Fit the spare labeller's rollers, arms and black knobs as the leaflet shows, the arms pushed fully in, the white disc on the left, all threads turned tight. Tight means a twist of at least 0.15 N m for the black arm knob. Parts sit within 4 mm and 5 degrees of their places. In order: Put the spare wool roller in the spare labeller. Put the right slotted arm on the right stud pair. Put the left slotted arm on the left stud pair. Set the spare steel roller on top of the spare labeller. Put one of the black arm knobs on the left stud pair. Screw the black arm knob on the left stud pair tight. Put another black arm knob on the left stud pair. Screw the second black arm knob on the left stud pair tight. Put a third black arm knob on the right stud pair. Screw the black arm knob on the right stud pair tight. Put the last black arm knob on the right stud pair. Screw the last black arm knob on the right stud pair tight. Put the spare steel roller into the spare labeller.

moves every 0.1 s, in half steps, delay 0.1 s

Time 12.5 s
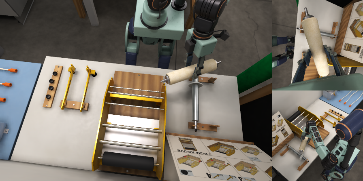C571 R561653331509596474527472408053e610588419

R389506507501530503500e489486440
R390506505499528502500e485484435
R390506505499528502500
R390508505501530503500
R395518504502528501500
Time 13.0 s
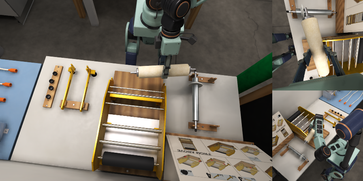C571 R531656333501596472500472404053e604583400

R402538496499520502500
R417552489499514502500e456486417
R438556486
R461550487501502503500
R478536490
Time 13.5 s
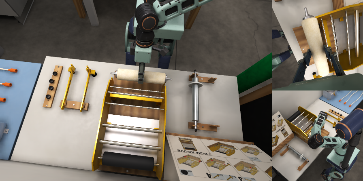C571 R511669331498596473489473404053e592578380

R489520495
R495506497
hold
hold
hold
hold
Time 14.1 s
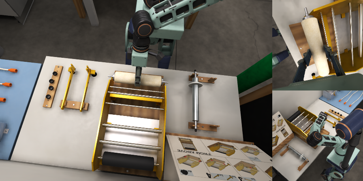C571 R509672330497596473490473404053e591578378

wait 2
R500512500
R498526499
R498526499
R498520499
R500518500
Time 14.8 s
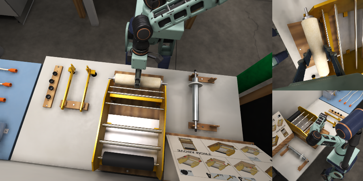C571 R509677330497596473490473404053e590579375

R500516500
R500512500
R500510500e502508494
hold
hold
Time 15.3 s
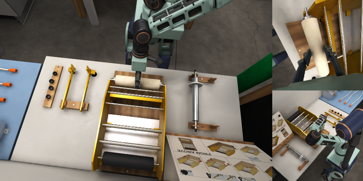C571 R509681329497596473490472404053e589580373

hold
R500502500500502500510
R500502500500502500508
hold
hold
R502488504
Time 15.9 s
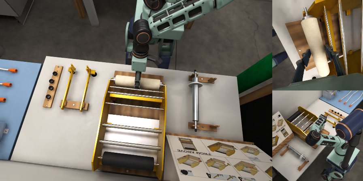C571 R509681329497596473489472405061e590580373

R502466511
R495448518500494500500
R482438524502488501500
R464450527503476502500
R443474525507462504500e439460477
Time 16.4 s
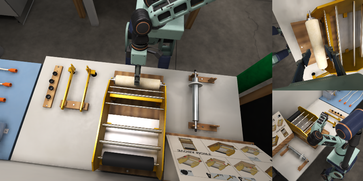C571 R507671333498596473493472404061e589576379

R427490524508454505500e418458464
R422494526509450508500e409458468
R424496525507450507500e411462476
R424500525509450508500
R423504524509450508469
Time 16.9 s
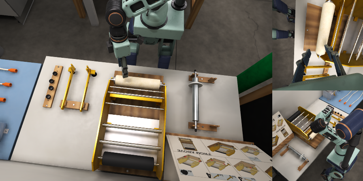C571 R489666340503598479535479409061e567564372

R424508522507452507500
R423514524507450507500e419494474
R424518522509452508500
R422522521509452508500
R418526521507450507500e426516471
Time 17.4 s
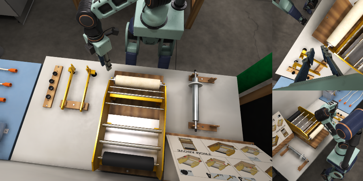C571 R466670348505599490578490438030e539561364

R419530519507452507500e431522470
R421532518508452510500e435524472
R430528517506456509500e442522479
R440524516506462506500e450520485
R455518511504472505500e463516491
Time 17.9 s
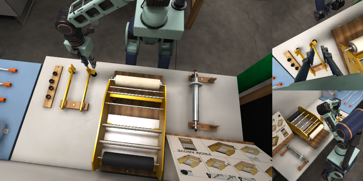C571 R447678352502600497596497473030e524566358

R472512506502482504500
R486506503501490503500
hold
hold
hold
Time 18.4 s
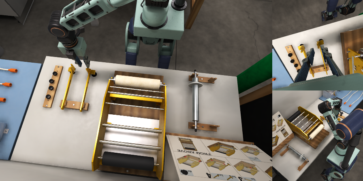C571 R439681354500600500599500489030e518569356

hold
hold
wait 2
R502524501500500500492
R502550501
R502562501
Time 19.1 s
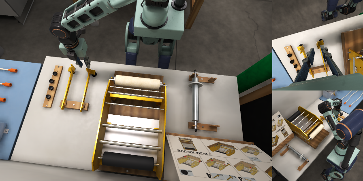C571 R440684354500600500599500489025e517569356

R502560504e482526479
R503546502
R502530501
R502514501
hold
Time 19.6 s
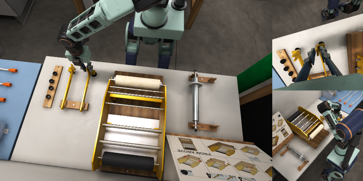C571 R440697355500600500599500489022e512575352

hold
R500500500500500500478
hold
hold
hold
hold
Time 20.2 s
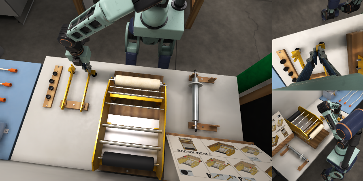C571 R440697355500600500599500489006e512575352

hold
hold
hold
R500472500
R506446499
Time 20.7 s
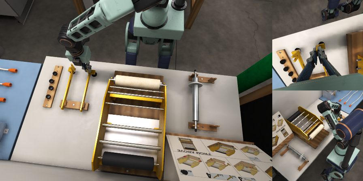C571 R440695355500600500599500489005e513574352

R529438495
R556446494e565462525
R583470489
R597496489
R590508489
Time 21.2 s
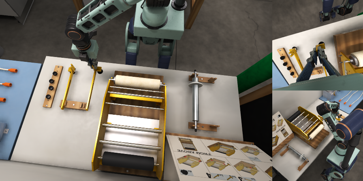C571 R457684353499600500599501489005e530564360

R572506492e550486518
R549504494e534494510
R529502495
R514502497
hold
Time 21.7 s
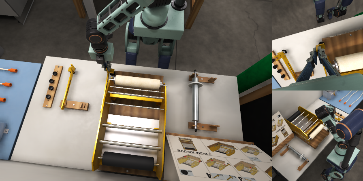C571 R469686351500600500599500489005e539562363

hold
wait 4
R502498501497500501500
R506498499
R506502499497502501500
R501506498
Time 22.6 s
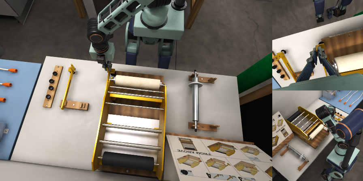C571 R470686351500600499599500489005e539561364

R500508500
R500508500
R500500500
hold
hold
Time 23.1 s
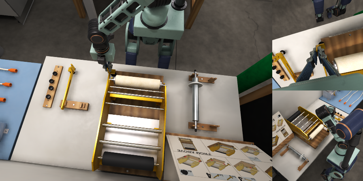C571 R470687351500600498599500488005e539561364

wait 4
R503500499
R507500500
R512500500
R512500500
R512500500500498500500
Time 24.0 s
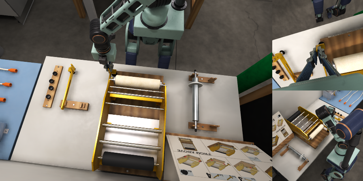C571 R472687351499600499599501488005e540561364

R514500500
R518500498
R518500498
R509500497
R506500494
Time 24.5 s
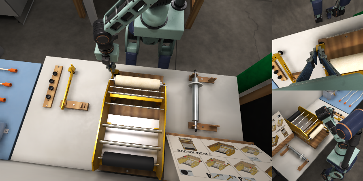C571 R475687350499600499599501489005e542560366

R504500493
R504500491
hold
R503500495
hold
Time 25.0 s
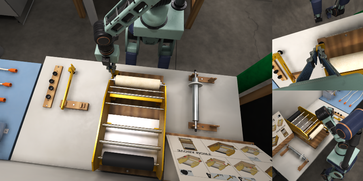C571 R475687349499600499599501488005e543561365

hold
R500500500500500500500
hold
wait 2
R500500500500500500516
hold
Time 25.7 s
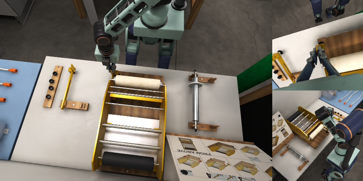C571 R475687349499600499599501488008e542561365

hold
R500500500
R500498500
R503476499498498499500
R503450499
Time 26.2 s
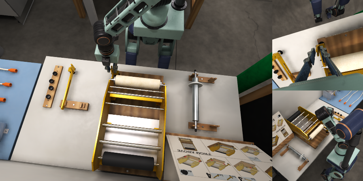C571 R475686349499600499599501488022e543561365

R500430500
R492426502501500498508e519482534
R458450506
R421482511
R397506512502500501500e427524451
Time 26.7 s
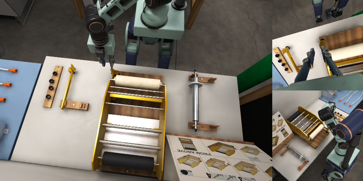C571 R467670350500600499599500489030e540556371

R393518514502500501500e420534444
R396522514e414538452
R393522514e412540460
R393522514e412542467
R397522512e414542475
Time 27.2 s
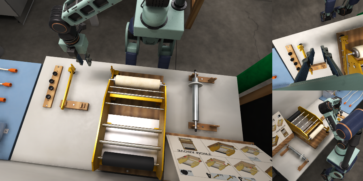C571 R437676354501600500599499489030e516567358

R410520511e424540484
R424516511
R446510506
R466506504
R484502502
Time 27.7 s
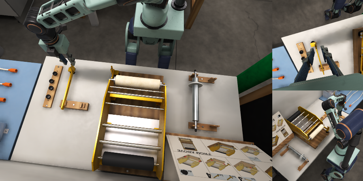C571 R419680357500600499599500489030e500576356

hold
R500500500502500501500
hold
hold
hold
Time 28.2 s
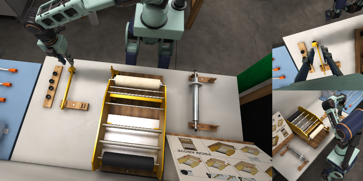C571 R418680357500600500599500489030e500576356

hold
R500518500500500500492
R500536500
R500548500
R501550503e487522487
R501550503e487524487
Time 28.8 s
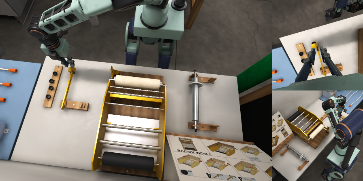C571 R418690357500600500599500489022e498580354

R502544501e488520490
R500530500
R500518500
hold
hold
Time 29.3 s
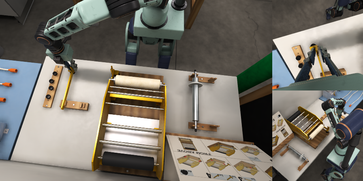C571 R418697358500600500599500489022e495583352

hold
R500500500500500500478
hold
hold
hold
hold
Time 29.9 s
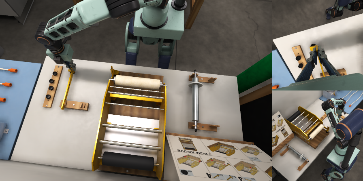C571 R418697358500600500599500489006e495583352

hold
hold
hold
R500474500
R502446501
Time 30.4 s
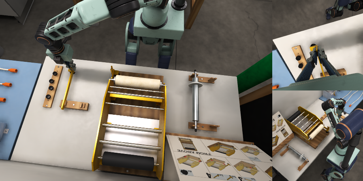C571 R418695358500600500599500489005e496582353

R508418498e530462517
R520406499e542454520
R544410498e559446524
R566422497e571444527
R579428496e579444532
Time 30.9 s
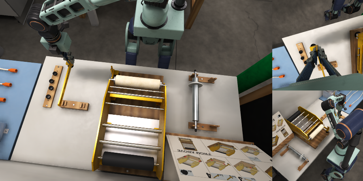C571 R425674357499600500599501489005e506572357

R583432497e580448538
R583434497e581452548
R582436498e576456552
R586436496e576458559
R590440494e576464563
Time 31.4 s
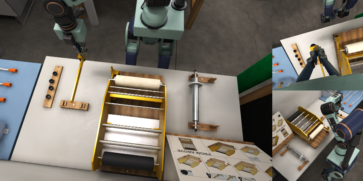C571 R450654356499600500599501489005e533555373

R591452495e575474560
R595462492e578484553
R601474491e585498541
R605484489e592514526
R607492488e599524521
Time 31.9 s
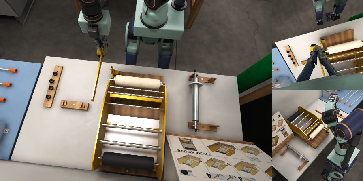C571 R477645354499600500599501489005e557553386

R605498489e595530519
R606500487e595536523
R606500487498500499500e589538529
R606498487e585542534
R607498488
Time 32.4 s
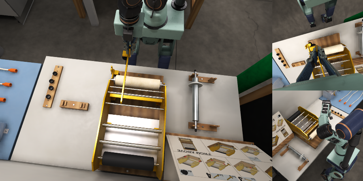C571 R503645351499600500599501489005e578560391

R606500487
R606500487
R605500489
R607500488499500497500
R606502487e545546545
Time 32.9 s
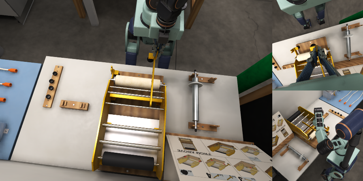C571 R532645348499600500599501489005e598573405

R604506486e541548543
R592530486e535546534
R575558487e531544522
R547582485e525538506
R522598488e520534491
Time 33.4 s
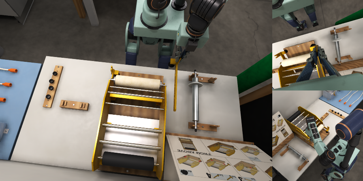C571 R557656344500600501599500489005e610588415

R502606489e517534480
R495602490e515532474
R490590493e513530473
R485572497e509524475
R484548499e506516480
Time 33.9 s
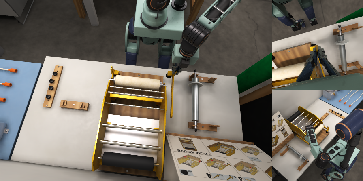C571 R556680342500600500599500489005e613595409

R487528501
R494512501
hold
hold
hold
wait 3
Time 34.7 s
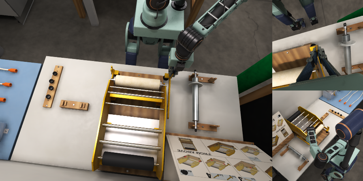C571 R554686342500600500599500489005e614597406

R497500498
R494500494
R493500493
R493500493
R492502495497500501500
R495504497
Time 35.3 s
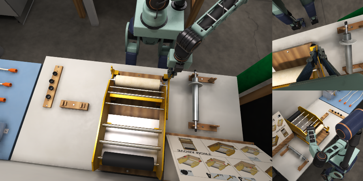C571 R552686341500600500599500489005e613597403

R498508499
R498510499
R500510500
R500500500
hold
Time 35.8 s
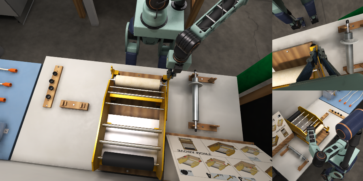C571 R552687340500600500599500489005e613597402

hold
hold
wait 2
R497500501
R493500500
R490500501
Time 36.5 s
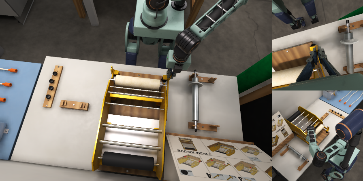C571 R551687340500600499599500489005e613597402

R489500502
R489500502
R487500501
R489500502500500500500
R489500502
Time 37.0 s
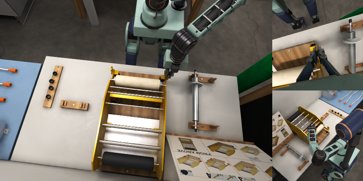C571 R548687341500600499599500489005e612595400

R490500501
R492500497
R494500494502500501500
R497500493
R497500493
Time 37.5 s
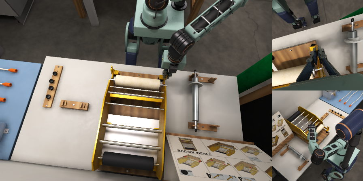C571 R547687340500600500599500489005e611595397

hold
hold
R500500500500500500500
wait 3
R500500500500500500516
hold
hold
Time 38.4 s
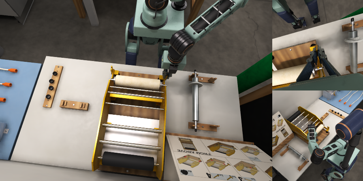C571 R547687340500600500599500490009e611595397

hold
R500494500
R498474499500502500500
R499452497
R499436497e495480518
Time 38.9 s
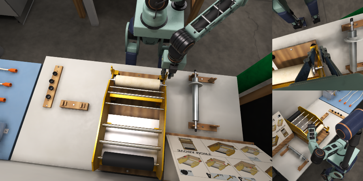C571 R546683340500600500599500489022e610592399

R508432495500500500538e496484521
R531452482e501494520
R556476465e507508514
R573502454e513522506
R580518449500498500500e514528500
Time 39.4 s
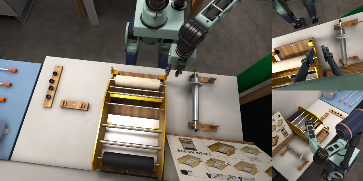C571 R555671334500600500599500489048e611593403

R581522448e513528494
R583524449e511528490
R580524449e509528487
R577522450e507526485
R566518457e505520484
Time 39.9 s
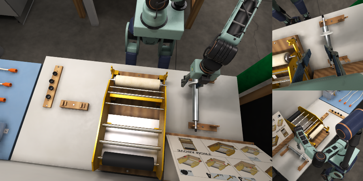C571 R575676322499600501599501489060e614599401

R552514467e503516488
R536512478
R520506487
R509502494
hold
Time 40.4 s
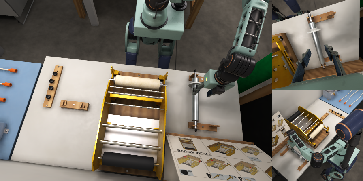C571 R587680313500600501599500489060e615604398

hold
hold
hold
hold
hold
R498520499500500500486
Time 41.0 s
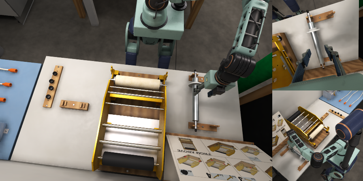C571 R588680313500600500599500489060e615604398

R498542499
R497556498e509528494
R497560498e510534492
R497558498e507530493
R497552501e504526493
